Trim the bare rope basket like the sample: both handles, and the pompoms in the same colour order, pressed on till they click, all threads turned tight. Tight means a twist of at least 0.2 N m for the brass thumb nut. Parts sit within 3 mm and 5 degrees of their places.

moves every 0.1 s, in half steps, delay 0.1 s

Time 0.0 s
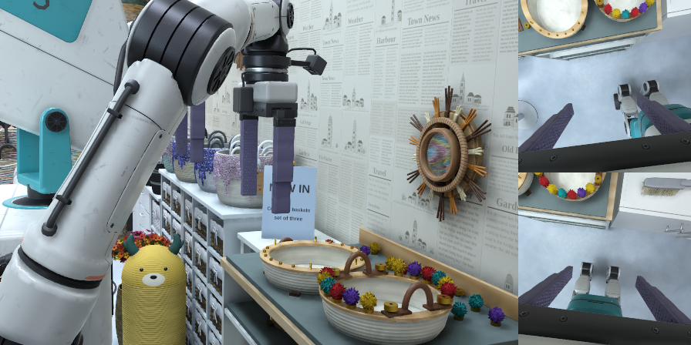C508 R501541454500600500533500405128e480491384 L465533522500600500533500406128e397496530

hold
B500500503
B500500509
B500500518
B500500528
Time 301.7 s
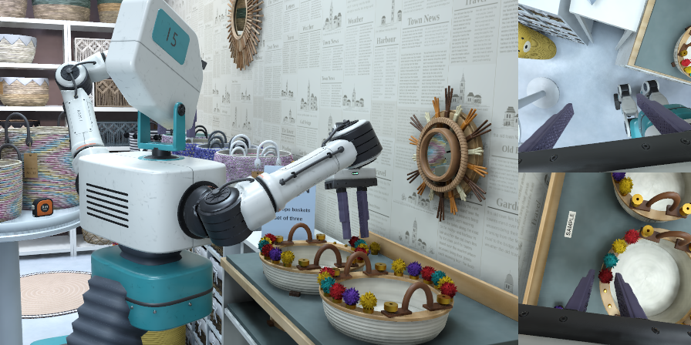C508 R563588599511597477409500458040e548525540 L440533655500600500570500429128e375496634

R527468576498438499500
R529498581498426499500
R531520578501422498500
R529532572503420499500
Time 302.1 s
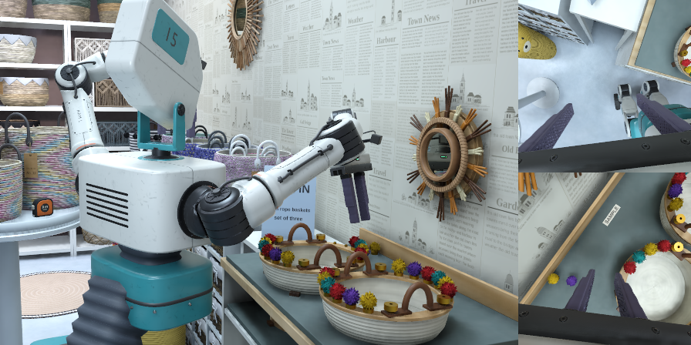C508 R569585616521597485443499418040e542528552 L440533656500600500570500429128e375496634

R527540571501420498500e492522525
R527550573501420498500
R522554564501432498500
R517550546501452498500
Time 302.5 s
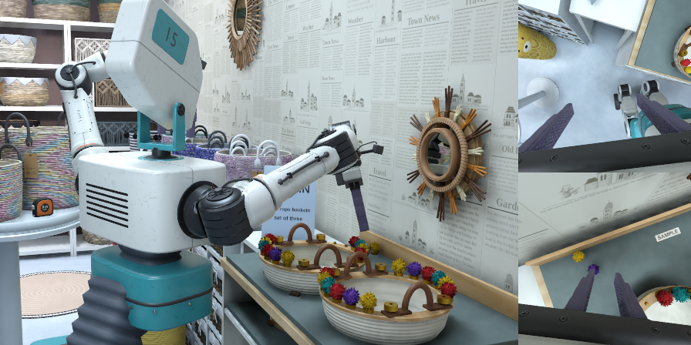C508 R575596631526597498497499400040e541535558 L440533656500600500570500429128e375496634

R511536528502472501500
R504516511502488501500
hold
R500498500501500498500
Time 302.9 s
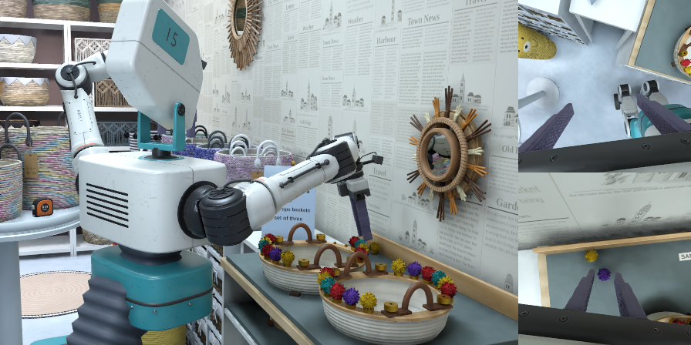C508 R576600634525597502510500400040e541538559 L440533655500600500570500429128e375496634

hold
hold
R501516498
R500532500
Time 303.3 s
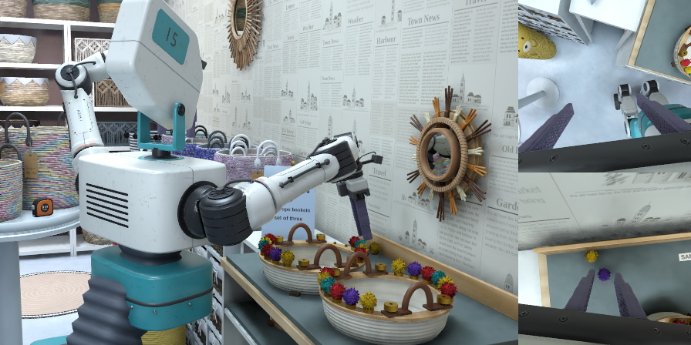C508 R576602634526596503510500400040e542538559 L440533655500600500570500429128e375496634

R500540500
R500538500
R500532500
R500524500
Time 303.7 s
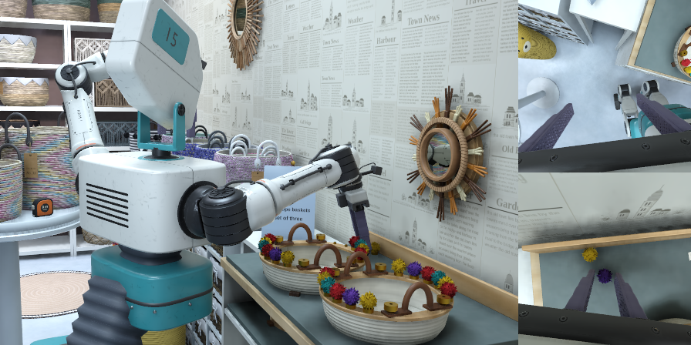C508 R576610634526597503510500400040e543542559 L440533655500600500570500429128e375496634

R500518500
R500510500
R500504500
hold
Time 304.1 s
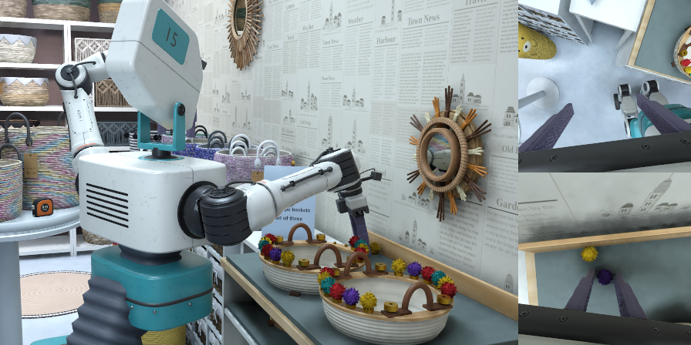C508 R576612634526597503510500400040e543543559 L440533655500600500570500429128e375496634

hold
R500500500500500500460
hold
hold
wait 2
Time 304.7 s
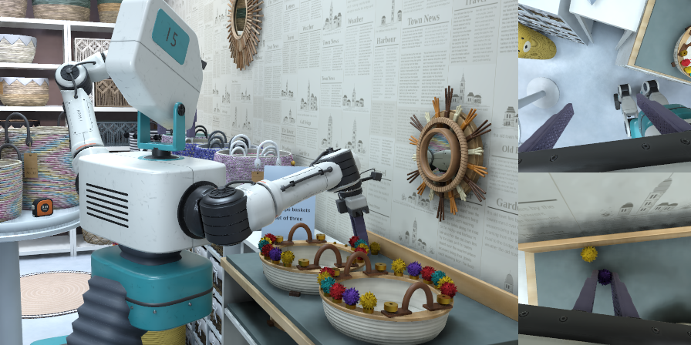C508 R576612634526597502510500400022e543543559 L440533655500600500570500429128e375496634

hold
R499486497
R495458493
R486434480500514500500
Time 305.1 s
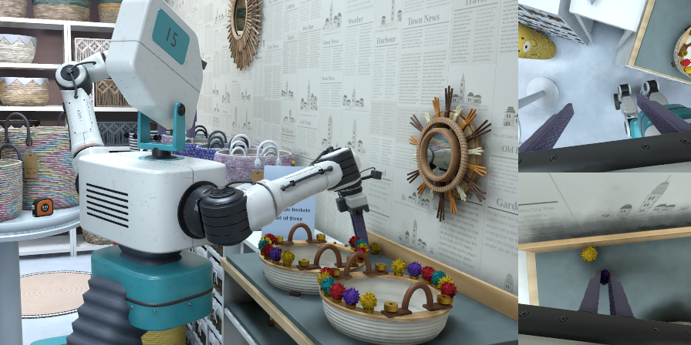C508 R576608633526596503510500400015e543541558 L440533656500600500570500429128e375496634

R475420461500538500500
R468422447499560502500
R462432437499572502500
R458444431499576502500
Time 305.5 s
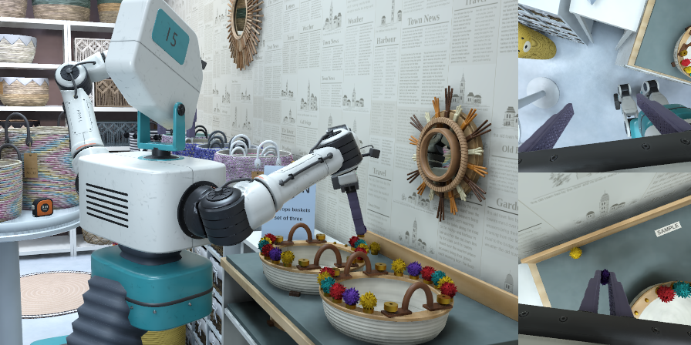C508 R569592623525597493469501405015e543530553 L440533655500600500570500429128e375496634

R454452426499576502500e501458467
R454468426499570502500
R456490430497556501500
R467512448497536501500
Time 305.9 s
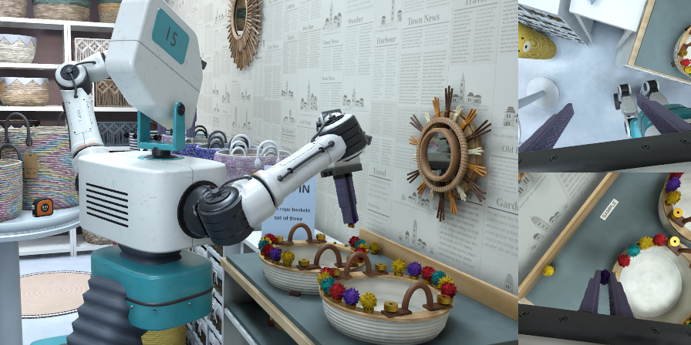C508 R559584607518597482427501432015e545523544 L440533655500600500570500429128e375496634

R485532477499516502500
R497534496
R502518501
R500504500
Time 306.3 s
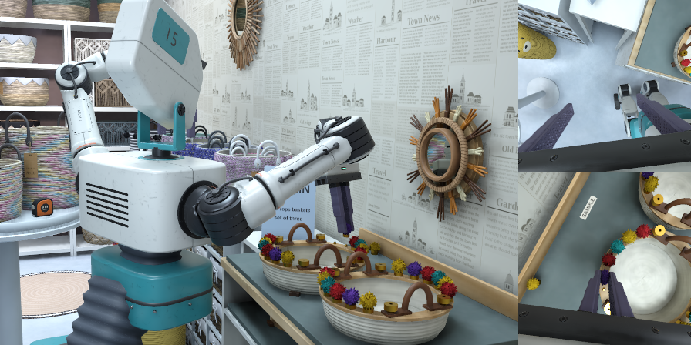C508 R557590604516597480422500437017e547525542 L440533656500600500570500429128e375496634

hold
hold
R500512500
R501524498
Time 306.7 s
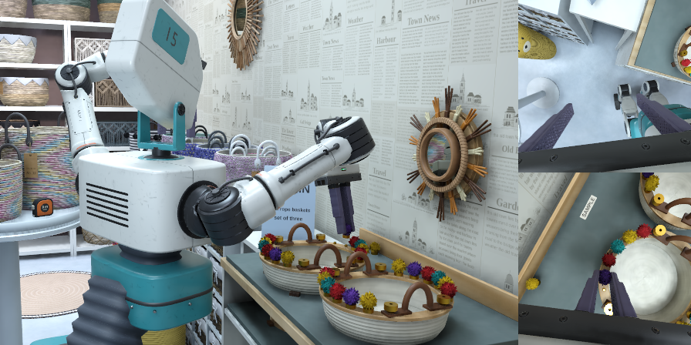C508 R557591604516597480422500437022e547525542 L440533655500600500570500429128e375496634

R503524499
R502520501
R500518500
R500518500
